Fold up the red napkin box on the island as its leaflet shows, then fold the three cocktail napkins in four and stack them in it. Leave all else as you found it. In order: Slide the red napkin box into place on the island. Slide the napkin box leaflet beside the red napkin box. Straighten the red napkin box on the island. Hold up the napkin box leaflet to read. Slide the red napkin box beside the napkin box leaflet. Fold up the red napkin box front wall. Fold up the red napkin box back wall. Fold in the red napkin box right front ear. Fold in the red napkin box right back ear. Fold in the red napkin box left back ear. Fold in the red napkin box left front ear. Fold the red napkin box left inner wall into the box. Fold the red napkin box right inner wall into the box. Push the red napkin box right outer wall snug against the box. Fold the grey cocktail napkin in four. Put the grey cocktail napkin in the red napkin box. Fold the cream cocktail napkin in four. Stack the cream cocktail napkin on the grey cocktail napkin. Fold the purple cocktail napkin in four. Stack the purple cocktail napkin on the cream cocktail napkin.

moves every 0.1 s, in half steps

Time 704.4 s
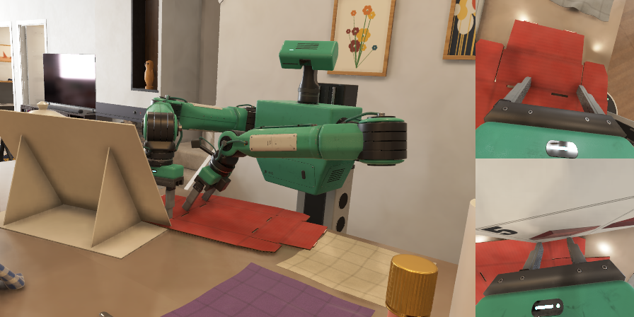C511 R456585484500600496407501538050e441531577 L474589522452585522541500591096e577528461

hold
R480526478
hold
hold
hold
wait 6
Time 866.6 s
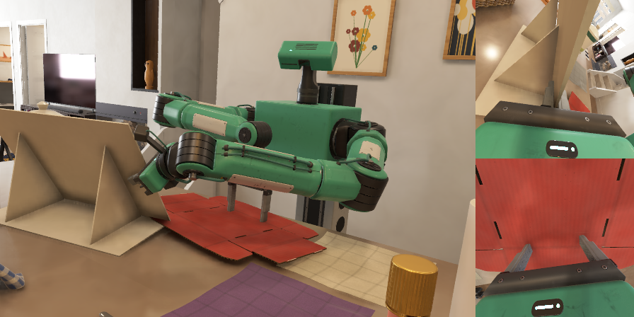C511 R511590507496600497421499562099e446527572 L444559469431541559537450578005e569552463

hold
hold
hold
R502538505
L498510495503512499500
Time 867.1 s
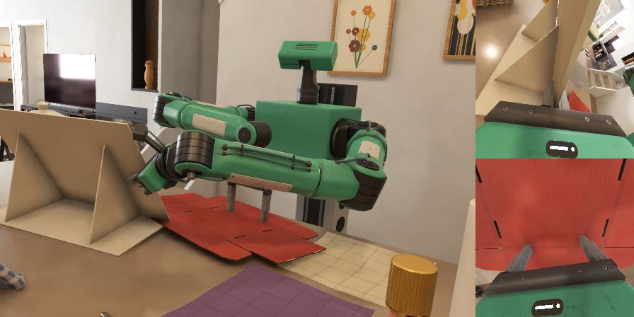C511 R511590507497600497421499561099e446528572 L444559469431541559538450578005e569552463

hold
hold
L497510497
hold
hold
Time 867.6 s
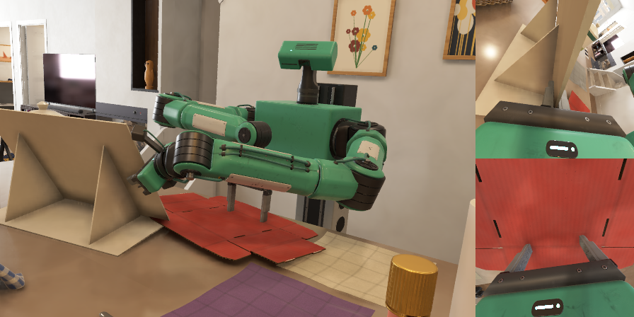C511 R511590507497600497421499561100e446528572 L444559469432541560538450578005e568552464

L498510495503512499500
Le476492508
hold
hold
hold
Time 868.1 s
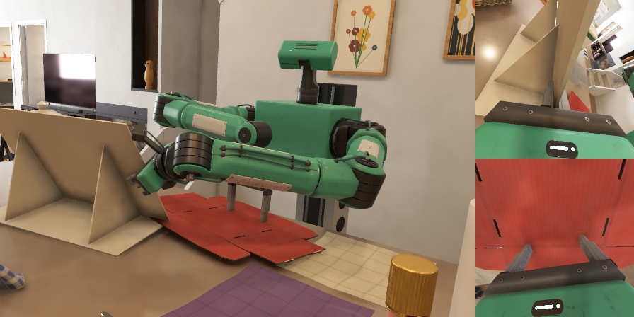C511 R511590507497600497421499561099e446528572 L444559469432541561539450577006e568551464

R502536505
L498510495
R502538505
hold
hold
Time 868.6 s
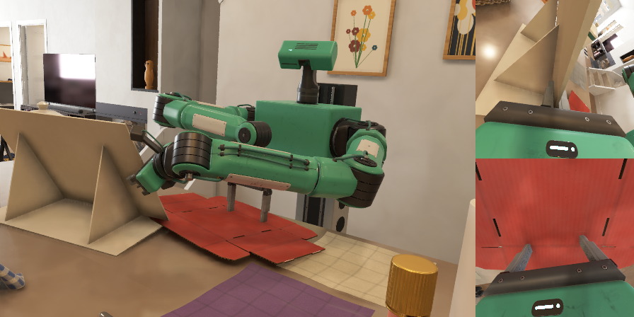C511 R511590507497600497421499561099e446528572 L443559469432541561539450577005e567551464

hold
R502536505
hold
R502538505
hold
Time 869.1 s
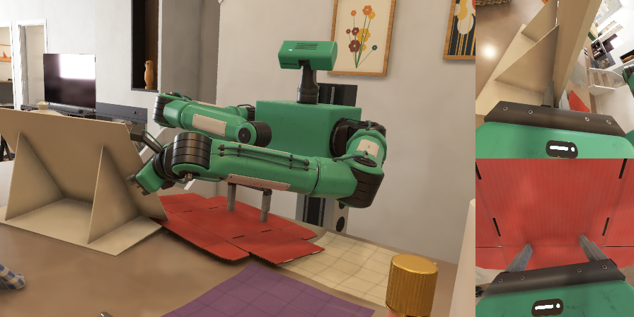C511 R511590507497600498421499561099e447528572 L443559469432541561539450577005e568551464

L497510497
hold
L498510495503510499500
hold
L498510495501512498500
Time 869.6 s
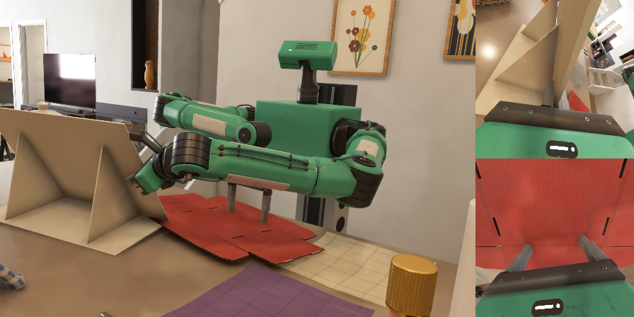C511 R511590507497600497421499561099e446528572 L443559469433541561540450577005e567551464

hold
L496510494
L496510494503510499500
hold
hold
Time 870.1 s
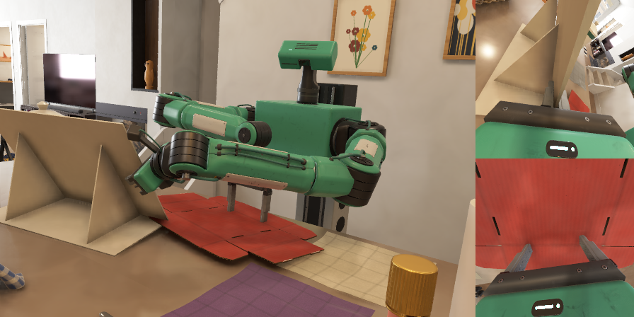C511 R511590507497600497421499561099e446528572 L443559469434542562540450577005e565550464

hold
L496510494503512499500
hold
hold
hold
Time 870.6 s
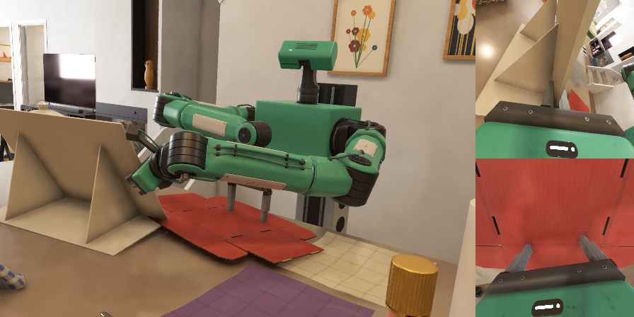C511 R511590507497600497421499561099e446528572 L443559469434541563541450576006e565550465

L496512494
hold
L496512494503512499500
hold
hold
